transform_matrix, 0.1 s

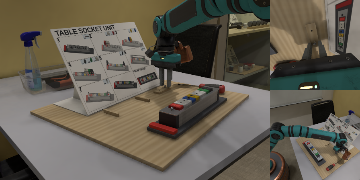R 962 -43 40, 0 0 -100, 87 50 0, 22. Camera 61 414 335, 90 -32 -30, -35 -94 -3
matrix: -0.501 0.865 0.002 0.962 0.865 0.501 -0.001 -0.043 -0.002 0.001 -1.000 0.040; gripper: 0.022

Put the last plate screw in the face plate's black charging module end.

matrix: -0.501 0.865 0.001 0.962 0.865 0.501 -0.002 -0.043 -0.002 0.000 -1.000 0.040; gripper: 0.000
